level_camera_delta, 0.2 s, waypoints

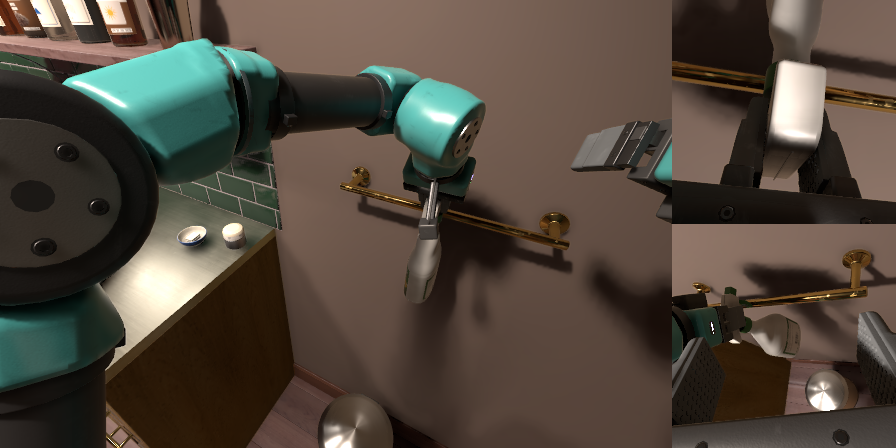R 307 143 285, 5 47 88, 92 32 -22, 94. L 177 282 464, 26 84 47, -87 0 49, 24. Camera 607, 0 59 81, 100 0 0

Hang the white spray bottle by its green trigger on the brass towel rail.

R500500500500499500500 L509497515500500500494
